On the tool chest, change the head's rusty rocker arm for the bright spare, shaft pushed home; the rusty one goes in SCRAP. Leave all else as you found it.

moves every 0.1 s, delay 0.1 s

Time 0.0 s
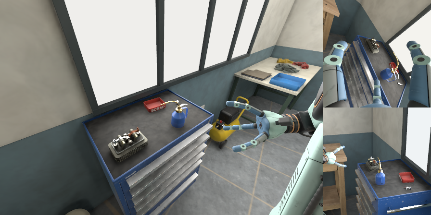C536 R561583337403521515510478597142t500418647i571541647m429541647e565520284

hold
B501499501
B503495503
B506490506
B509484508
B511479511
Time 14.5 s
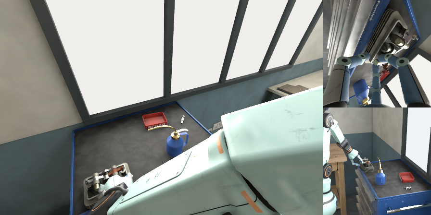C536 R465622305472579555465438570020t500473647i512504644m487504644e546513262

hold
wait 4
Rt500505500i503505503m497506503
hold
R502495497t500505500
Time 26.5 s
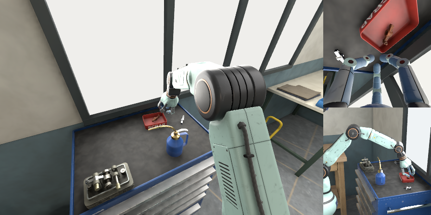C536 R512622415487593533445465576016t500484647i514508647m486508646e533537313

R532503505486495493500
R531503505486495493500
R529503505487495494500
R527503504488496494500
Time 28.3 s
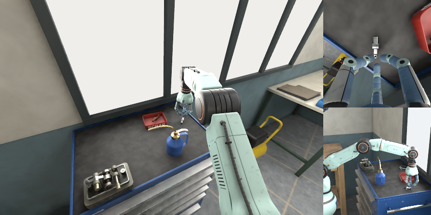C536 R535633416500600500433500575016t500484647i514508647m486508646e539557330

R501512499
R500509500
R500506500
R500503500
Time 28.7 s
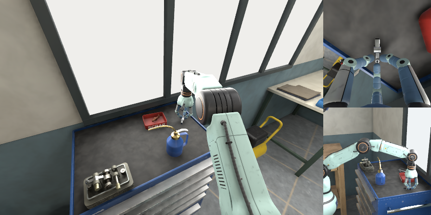C536 R535636416500600500433500575016t500484647i514508647m486508646e540558330

hold
hold
Rt500505500i496498500m503498501
hold
Rt500505500i496497500m504498500
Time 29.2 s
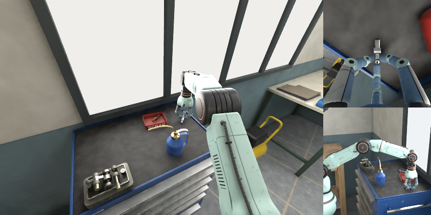C536 R535636416500600500433500575011t500487647i512507647m487507647e539558331

Rt500500499i500499500m505497500
Rt500499499i500500499m503499499
Rt500505498i493496497m506497497
Rt500510496i488493493m509495494
Ri489493494m509495494
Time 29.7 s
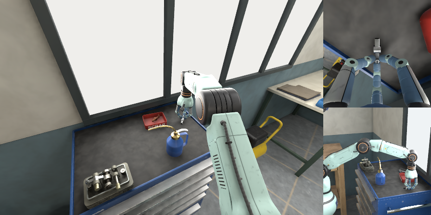C536 R535636416500600500433500575006t500489646i510507647m491505646e539558331

R500499500
R500494500
R500488500
R500479500t500508496i490493494
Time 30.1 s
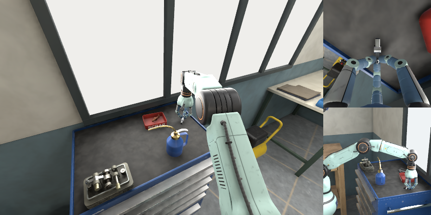C536 R535634416500600500433500575005t500489646i510507646m492504645e540557330

R498473498
R486473489500504500500t500509496i489492494m509495495
R473479480499509500500t500510495i488492492m510495494
R463485473500511500500t500511495i487491492m511494494
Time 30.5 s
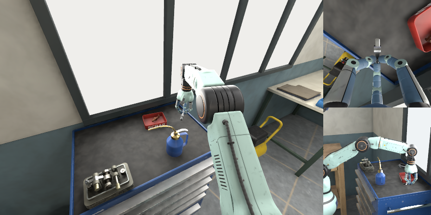C536 R529623412500600500438500579005t500489646i510506646m492504645e537551326

R459491469500512500500
R458492467499512500500
R459493467499512500500t500511494
R459493467500512500500
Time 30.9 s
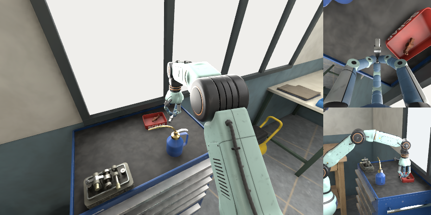C536 R513620400500600500452500588005t500489646i510506646m492504646e530539314

R460493466500511501500
R461493464499511501500
R462493464499511500500
R463493463499511500500
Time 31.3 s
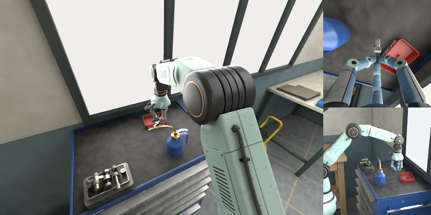C536 R496617384500600500468500595005t500490646i510506646m492505646e525532304

R464493462500510501500
R466492460500509501500
R467492458499509500500
R471493457499509500500
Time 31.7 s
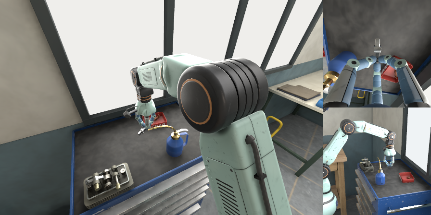C536 R480614367500600501482499598005t500490646i510506646m492505646e522526293

R474493456499509501500
R478493453499508501500
R483493451499507500500
R487494451499506500500
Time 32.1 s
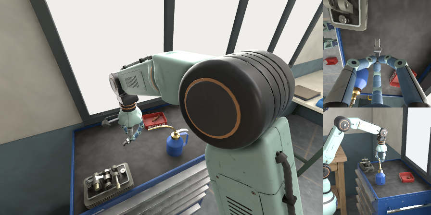C536 R469611347500600500495500600005t500490646i510506646m492505646e524521282

R491494455500506500500m510495494
R494495461500505500500
R495496467499504501500
R496501475499503501500
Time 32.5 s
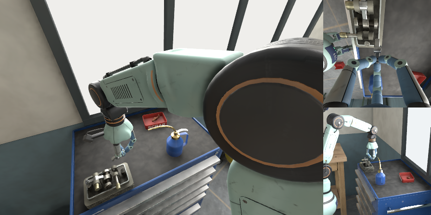C536 R465608326500600501504499600005t500490646i510506646m492505646e529517274

R498505483499502500500i488491492m509496495
R499508492t500508496i491493495m506497497
R500508498
R500505500
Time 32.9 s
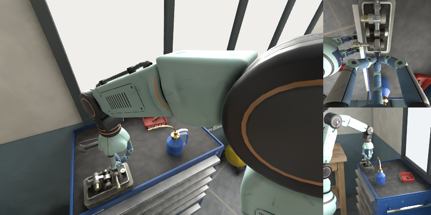C536 R465611322500600500506500600005t500490646i510507647m492505646e529516273

hold
hold
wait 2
R500501500
R501503500500501500500
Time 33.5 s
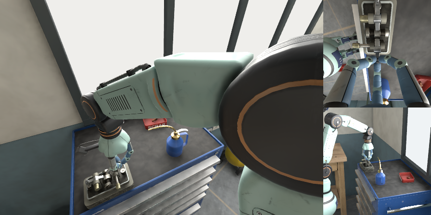C536 R465612322500600500506500600005t500490646i510507647m492505646e529517273

R501504500
R500504500
R500505500
R500506500
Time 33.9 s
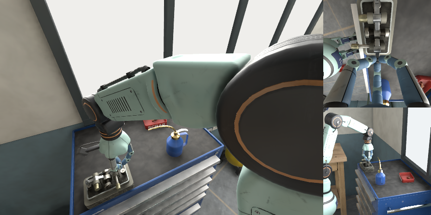C536 R465614322500600500507500600005t500490646i510507647m492505646e529517273

R500507500
R500507500
R500506500
R500506500
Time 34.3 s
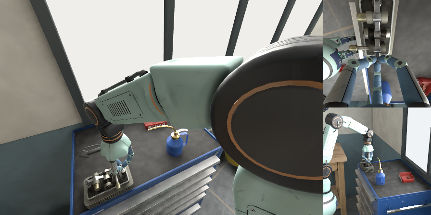C536 R465617322500600500507500600005t500490646i510507647m492505646e528517274

R500505500
R500504500
hold
hold
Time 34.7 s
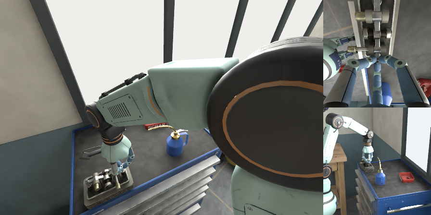C536 R465618322500600500507500600005t500490646i510507647m491505646e527517274

hold
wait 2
R500490500t500504498i495496497m503498498
R500481500500499500500t500499500i499500500m501500500
R498483499500495500500t500498500i502501500m498501500
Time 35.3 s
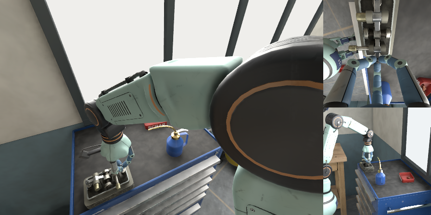C536 R465613322500600500505500600007t500488647i510508647m491505646e528517273

R495490499500489500500t500496500i504502500m496502500
R493497498500485500500t500490500i509505499m490506500
R492501497500483500500t500488500i510505500m489507500
R492503497500483500500m491505500
